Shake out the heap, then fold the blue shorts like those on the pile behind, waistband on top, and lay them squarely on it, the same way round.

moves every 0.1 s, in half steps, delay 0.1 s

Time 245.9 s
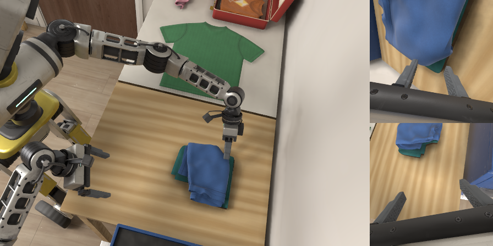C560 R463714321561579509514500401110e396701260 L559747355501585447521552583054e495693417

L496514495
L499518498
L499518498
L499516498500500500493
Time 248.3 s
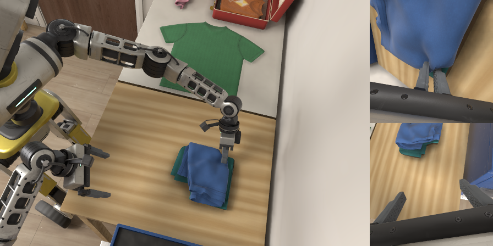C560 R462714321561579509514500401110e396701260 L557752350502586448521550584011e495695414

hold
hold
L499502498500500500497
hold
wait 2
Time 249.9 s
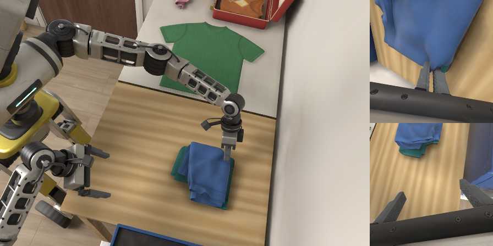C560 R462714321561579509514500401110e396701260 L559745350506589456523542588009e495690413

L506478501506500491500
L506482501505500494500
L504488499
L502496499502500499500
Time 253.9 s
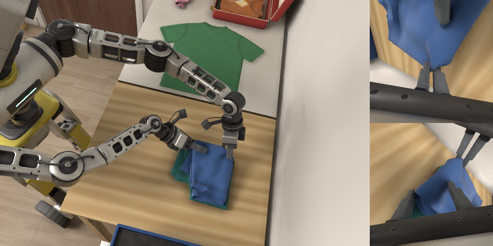C560 R538747361582556491536437431066e436703322 L560741350510591459525537589009e496688414

R503502498500500500497e498510504 Le501494504
hold
hold
hold
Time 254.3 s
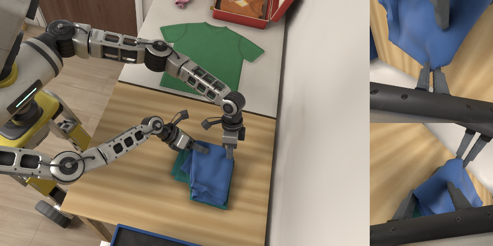C560 R538747360582556491536437431063e436705322 L560741350511591459525537589009e496687414

hold
R500502500500500500497
R497502500
R497504500500500500497
R497504500
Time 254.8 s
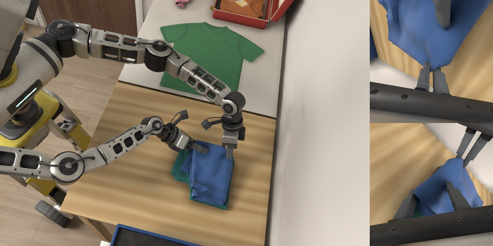C560 R538748360582556491536437431057e436705322 L560741350510591459525537589009e496687414

R498504501500500500497
R497504500
R497504500500500500497
hold
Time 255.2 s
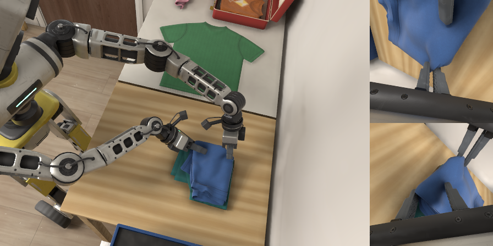C560 R537749360582556491536436431051e436705322 L560741350510591459525537589009e496687414

R498502501500500500497
hold
R499502498500500500497
hold
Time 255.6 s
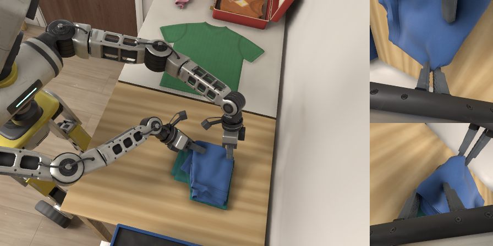C560 R537749361583556491536437431045e435706322 L560741350510591459525537589009e496687414

R500500497500500500497
hold
R500500500500500500497
hold
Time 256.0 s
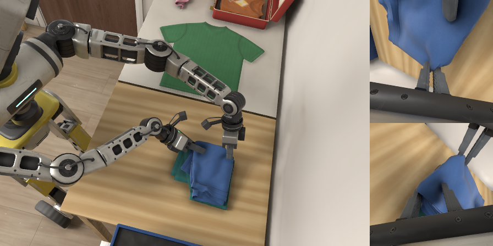C560 R537749360583556491536437431039e435706321 L560741350510591459525537589009e496687414

R500500500500500500497
hold
R500500500500500500497
hold
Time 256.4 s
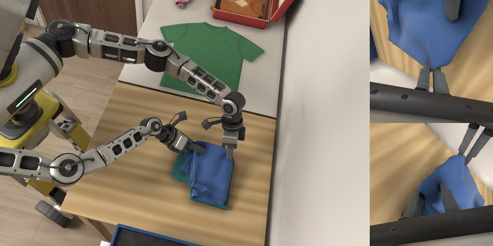C560 R537749360583556491536437431033e435706321 L560741350510591459525537589009e496687414

hold
R500500500500500500497
hold
R500500500500500500497
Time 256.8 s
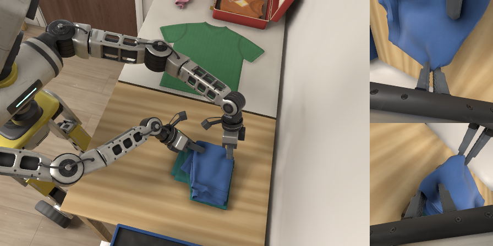C560 R537749360583556491536437431030e435706321 L560741350510591459525537589009e496687414

hold
hold
hold
R500502500500500500497
hold
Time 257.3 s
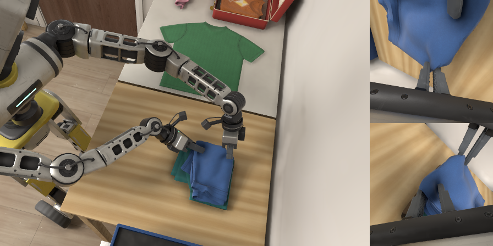C560 R537749360583556491536437431024e435706321 L560741350510591459525537589009e496687414

R498502501500500500497
hold
R499500498500500500497
hold
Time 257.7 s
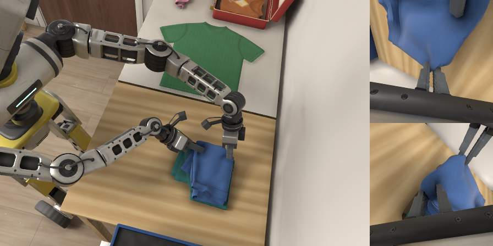C560 R537749360583556491536437431018e435706321 L560741350510591459525537589008e496687414

hold
R500500500500500500497
hold
R500500500498500501497
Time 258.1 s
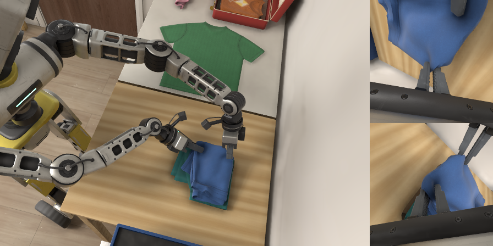C560 R537749360583556491536437431016e435706321 L560741350510591459525537589008e496687414

hold
R500500500500500500500
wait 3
R500502500500500500497
hold
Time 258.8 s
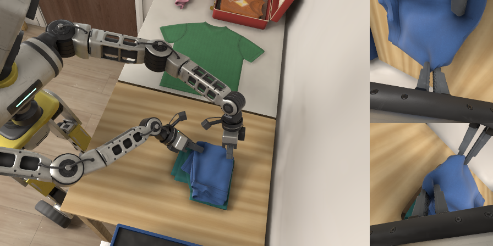C560 R537749360582556491536436432013e435706321 L560741350510591459525537589008e496687414

R500500503500500500497
hold
hold
R500500500
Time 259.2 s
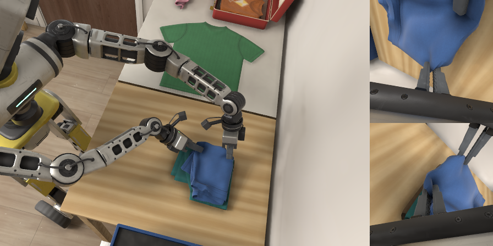C560 R537749360583556491536436432008e435706322 L560741350510591459525537589008e496687414

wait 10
R500500500503500500500
R496492495507504500500 L499494496502498496500
R495484489512510496500 L497488490504498492500
R492478486514512495497 L498486487504500492500
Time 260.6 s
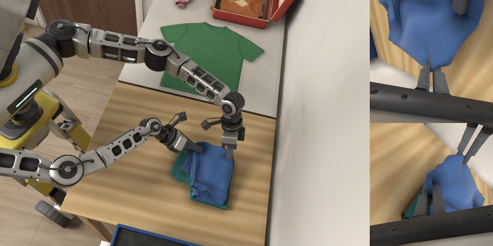C560 R536747359583555491532439427007e435706319 L560740349513591461526535590008e496687415

R491480484515512497500 L499488486504500492500
R494480485515514497500 L499488486504500492500
R494480485515514497500 L498486487506500491500
R492478486516512495500 L499486488506498491500
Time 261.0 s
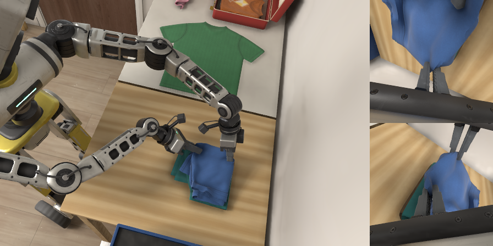C560 R535743356583554489523447418007e434707315 L560737346519591464528530591008e496685415

R494478485516512495500 L498486487504498492500
R494478482516514495500 L498486487506498491500
R493478480516516495500 L497484485506498491500e503480490
R493476480518516494500 L497482482507498493500
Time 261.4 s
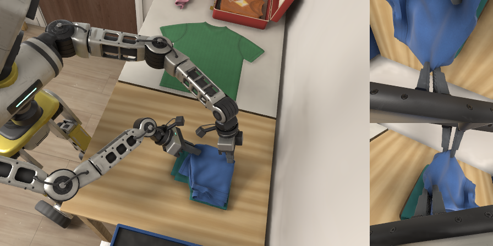C560 R533738352584553487513458410007e433708311 L559734343526591468528525593008e496682414

R494476482520516493500 L495482484507498493500
R493476480520516493500 L495482484507498490500
R493476480519516496500e495498486 L495482484507498490500
R495476479519516496500e496496488 L495482484507498493500
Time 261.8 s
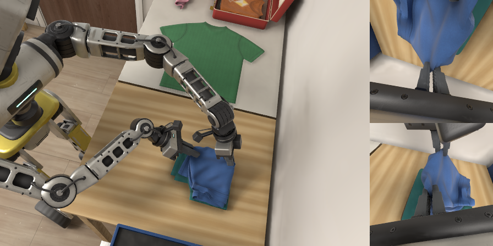C560 R532733348585551485501471404007e432709307 L558730339532591474528517594008e496678411

R495476479518516494500 L497484482507498493500
R494476477517516493500 L496482481506498491500
R494472475517516493500 L494476477505498489500
R492472476520514493500 L492474476503498490500
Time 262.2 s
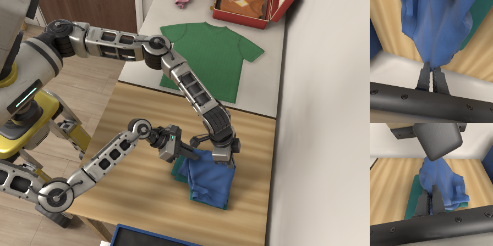C560 R530727343585549482488484402007e431710304 L557726335539590478528512595008e495675407

R491472474520514493500 L495476476504498492500
R493474473517516493500 L495476476504498492500
R494476475515516494500 L495476479503498490500
R495484486509510496500 L495484486
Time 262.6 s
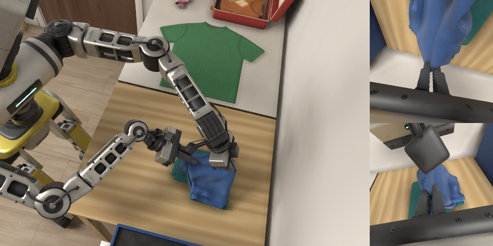C560 R529722337586547479477498403006e429711302 L556721330544587481527507596008e494673402

R498494494 L499494496
R500500500502500499500
R500500500
hold
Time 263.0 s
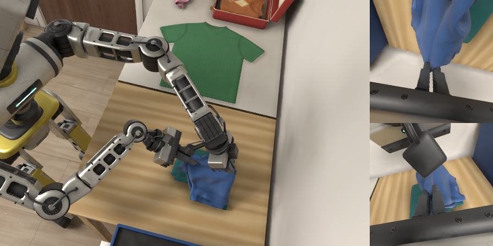C560 R528721337586547479476500403006e429711301 L556720329545587481527507596008e494672402

hold
hold
hold
hold
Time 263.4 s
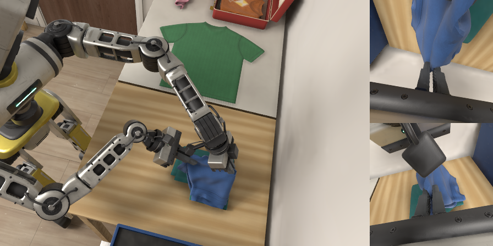C560 R528721337586547479476500403006e429711301 L556720329545587481527507596008e494672402

hold
hold
hold
hold
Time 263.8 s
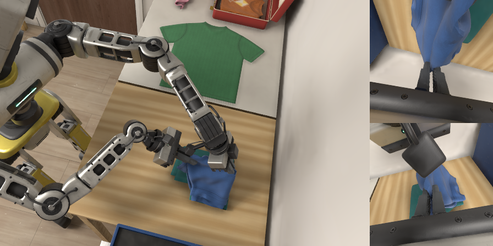C560 R528721337586547479476500403006e429711301 L556720329545587481527507596008e494672402

hold
L502500499502512496500
L504498499504524492500
L507498500505528489500
L506498498503528488500
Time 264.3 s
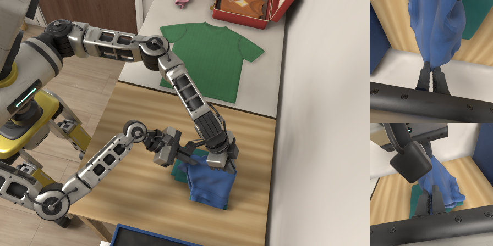C560 R529721337586547479476500403006e429711301 L557720329546586477540503591008e495673404

L505498496505528489500
L506498498505528489500
L506498498505528489500
L507498500503526490500
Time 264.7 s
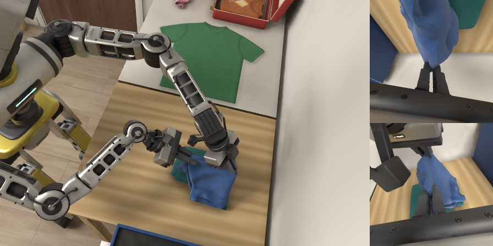C560 R529721337586547479476500403006e429711301 L557720329547583470559496581008e495674408

L506498498500516493500
hold
hold
hold
R492500503
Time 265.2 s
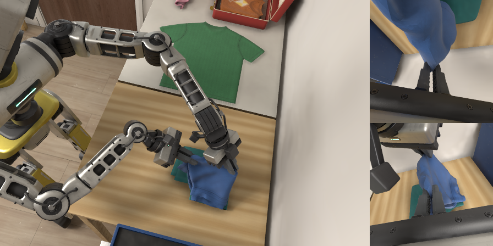C560 R529721337586546479476500403006e429711301 L558719328547582466565494576008e496674409

R485500503
R482500506
R482502506
hold
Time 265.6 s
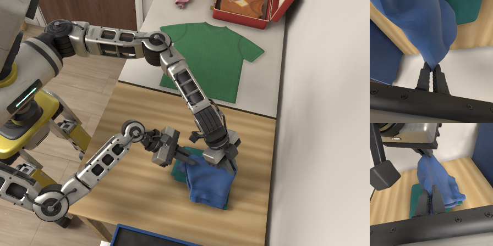C560 R527721337586546479476500403006e428712301 L557720328546582466565495576008e496674409

R489502505
hold
R492500506
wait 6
R494486495500502503500 L507486490
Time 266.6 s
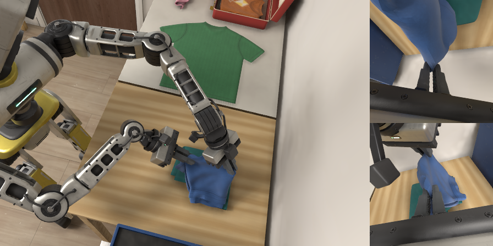C560 R527721337586546479476500403006e428712301 L557720328546582466565495576008e496674409

R494472485500504503500e506482488 L505472479
R494464477501504502500 L503466473
R495464476501504502500 L503468473499498496500
R498464477501506502500 L502466472
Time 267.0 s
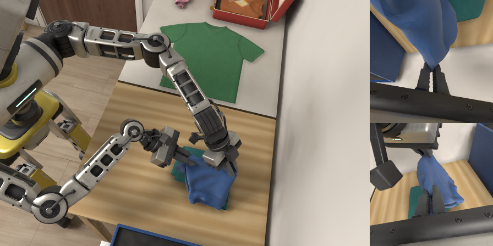C560 R527715333585547476473500404006e429709298 L556714324546582466565495576008e495672404

R498466477 L500470470496500495500
R496480471500506500500 L500484463
R497494465500508500500 L500496456496502495500
R496504464501508502500 L498504452495502494500
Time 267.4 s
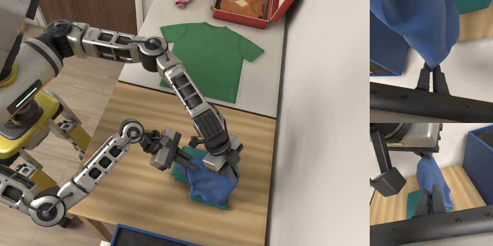C560 R527710327584547473470500405006e429707296 L556710317547581465565495576008e493671397

R495504462501508502500 L498506452495502494500e486502461
R495504462500508500500 L499506451495502494500
R496504461500508500500 L499504451495502494500
R496504464500506500500 L498506452495502494500
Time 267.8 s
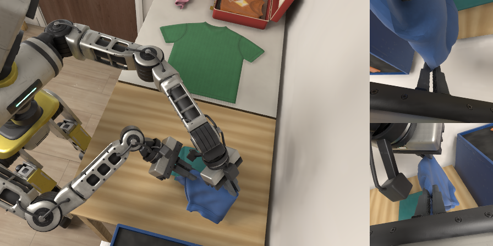C560 R526711318582547468464500407006e427707292 L555711306549578461567494574008e489672388

R495504466500506500500 L500504456495502494500
R496502478 L500504473
L502502489
hold
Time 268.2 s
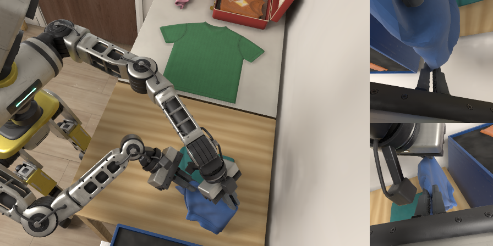C560 R526711312581547466461500408006e426708290 L554712299551576459568494573008e486674382

hold
L503500500499500498500
hold
hold
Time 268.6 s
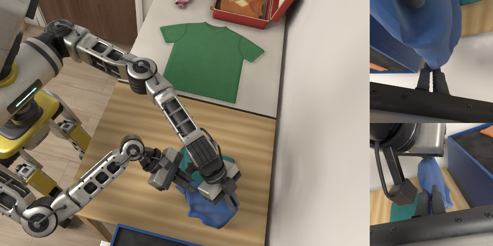C560 R526711312581547466461500408006e426708290 L554712299551576459568494573008e486674382

hold
hold
hold
hold
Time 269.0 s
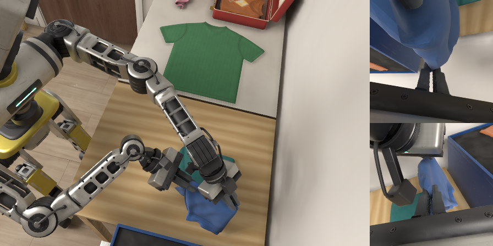C560 R526711312581547466461500408006e426708290 L554712299551576459568494573008e486674382

hold
hold
hold
hold
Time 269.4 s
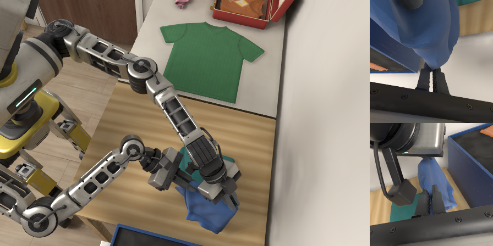C560 R526711312581547466461500408006e426708290 L554712299551576459568494573008e486674382

hold
hold
hold
hold
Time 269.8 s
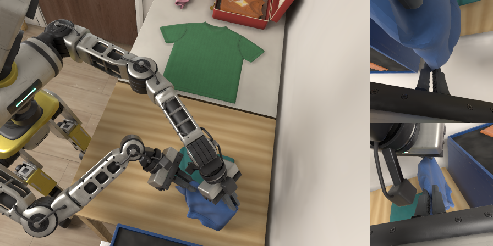C560 R526711312581547466461500408006e426708290 L554712299551576459568494573008e486674382

hold
hold
hold
hold
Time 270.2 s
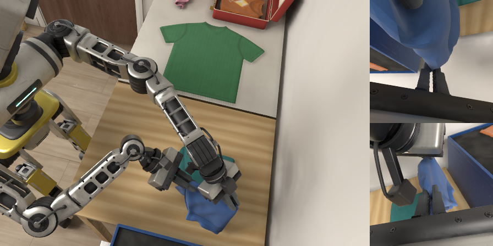C560 R526711312581547466461500408006e426708290 L554712299551576459568494573008e486674382

hold
hold
hold
hold
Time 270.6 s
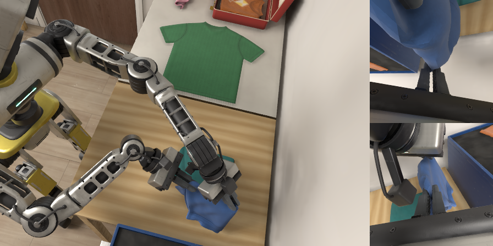C560 R526711312581547466461500408006e426708290 L554712299551576459568494573008e486674382

hold
R499514506502502503500 L506518501
R503528510504502505500e503502508 L508534504
R504536512503500508500 L511540505
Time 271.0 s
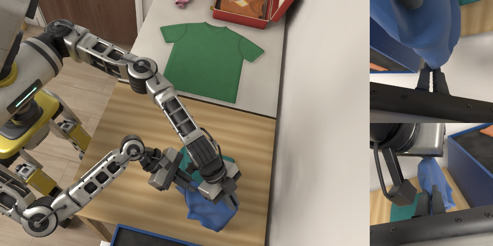C560 R527713312581548465461500408006e426708291 L554714299551576459568494573008e486675382

R504534512503500508500 L510538507
R505534516502498506500 L509538513
R505530524499498506500 L511534519
R504528526497498507500 L511534519
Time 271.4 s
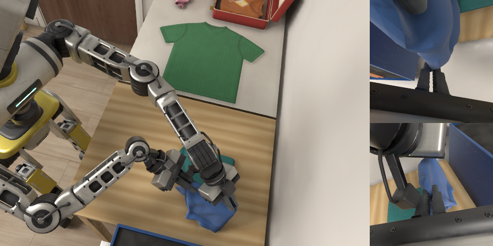C560 R528721315579552467461499408006e427709294 L556722302551576459568494573008e488679385

R504528526499498506500 L511532519
R506530525499496506500 L512534521
R505528524499496506500 L510532520
R500518517499498506500 L508520511
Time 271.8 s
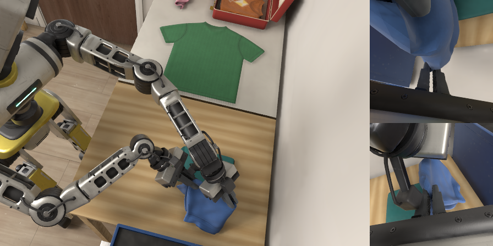C560 R530727319577555467463496407006e429710299 L557729306551576459568494573008e490683389

R497506510 L505508504
hold
hold
hold
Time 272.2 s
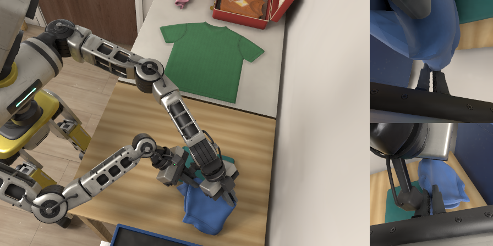C560 R530728320576556467464495407006e429710299 L558731307551576458568494573008e490683390

hold
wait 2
R492504516498498501500 L499504513
R486506525497496502500 L495506524500498500500e513490535
R483508532495494504500 L492506530
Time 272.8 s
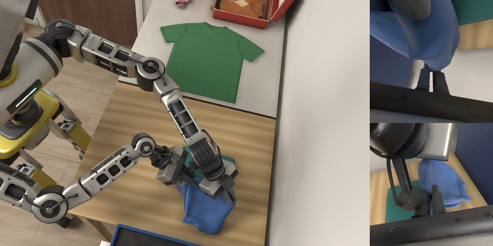C560 R529729323577556468465494406006e429711300 L557731309551576459568494573008e492682393

R484508529495494504500 L491506529500500500500
R484508529495494504500 L493506527501500502500
R485508531492494503500 L493508527
R488510528491492504500 L497512527498498501500
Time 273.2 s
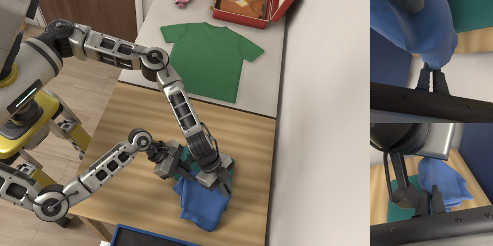C560 R527731328577556469470489405006e429712301 L554733315550577459568494573008e494681401

R494516526492490506500 L504516526497498502500
R499520526492488506500e504496505 L507518527496500505500
R497520527489488505500 L506516525496500505500
R496518525489488505500 L506516525496500505500
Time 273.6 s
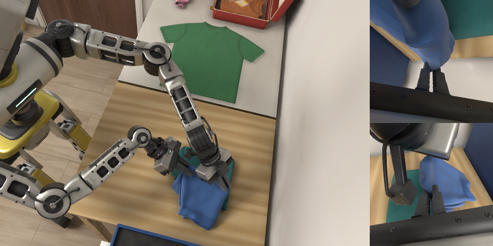C560 R527734333578556471478481404006e429712303 L554736321547577457569498573008e495683408

R498518524490488507500 L506516525496498505500
R499518526490488507500 L506516525495498504500
R498516524489488505500 L506516525495500504500
R496512515 L505510516
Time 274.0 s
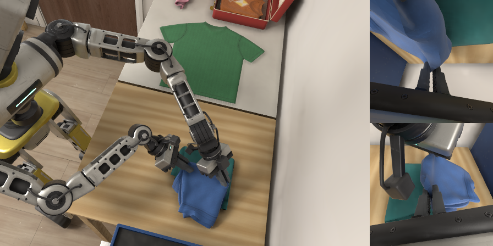C560 R527738337578557473486473405007e430712305 L555739326544578455569503573008e496685413

L504504505
hold
hold
R501506512495494504500 L507506510498496504500
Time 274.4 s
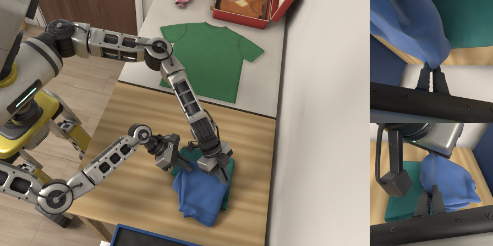C560 R527739338578557473487472405007e430712305 L555740327544578455569503572008e496685414

R503512518492490506500 L511512519495494506500
R505514521491488504500 L515514524493492507500
R504514519491486504500 L514512522493492507500
R504514519489486505500 L512512521494494509500
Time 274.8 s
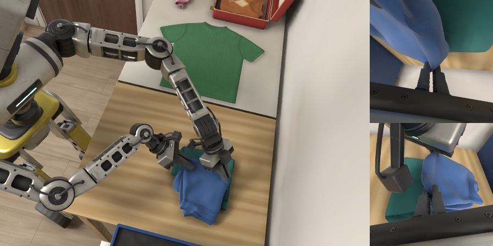C560 R528741341578557476496466406007e431711307 L557742331541578453565510575008e496687417

R506514518489488505500 L514514522494494509500
R505514521491488504500 L514514522493492507500
R504514519492488506500 L514512522493492507500
R505512521492486506500 L513512525494492509500
